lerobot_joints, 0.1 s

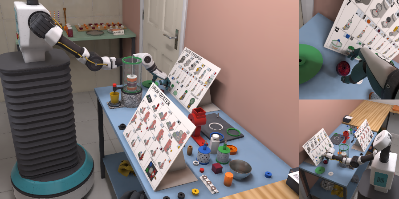R joints 47 1 48 -14 -57 24, 683 -271 43, 0 0 -100, 94 -35 0, 68, tips 15 5 124, 23 89 126, 6 88 126, -10 41 65, -21 39 60. Torso joints 331. Base. Camera -177 -1769 822, 41 79 -45, 89 -45 4
{"j1.pos": 46.7, "j2.pos": 0.6, "j3.pos": 48.2, "j4.pos": -13.8, "j5.pos": -57.4, "j6.pos": 23.9, "grip.pos": 71, "thumb_x.pos": 14.9, "thumb_y.pos": 5.2, "thumb_z.pos": 124.5, "index_x.pos": 23.4, "index_y.pos": 88.5, "index_z.pos": 125.7, "middle_x.pos": 5.9, "middle_y.pos": 88.0, "middle_z.pos": 125.6, "ring_x.pos": -10.2, "ring_y.pos": 40.7, "ring_z.pos": 65.4, "little_x.pos": -21.3, "little_y.pos": 39.5, "little_z.pos": 59.5, "t1.pos": 330.7, "forward.pos": 0.0, "left.pos": 0.0, "turn_left.pos": 0.0}

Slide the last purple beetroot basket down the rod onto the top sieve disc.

{"j1.pos": 46.6, "j2.pos": 0.5, "j3.pos": 45.0, "j4.pos": -14.4, "j5.pos": -54.1, "j6.pos": 24.9, "grip.pos": 71, "thumb_x.pos": 15.0, "thumb_y.pos": 4.9, "thumb_z.pos": 124.5, "index_x.pos": 23.3, "index_y.pos": 88.3, "index_z.pos": 125.7, "middle_x.pos": 5.9, "middle_y.pos": 88.0, "middle_z.pos": 125.6, "ring_x.pos": -10.3, "ring_y.pos": 40.8, "ring_z.pos": 65.3, "little_x.pos": -20.9, "little_y.pos": 39.5, "little_z.pos": 59.5, "t1.pos": 330.7, "forward.pos": -0.2, "left.pos": -0.2, "turn_left.pos": 0.0}
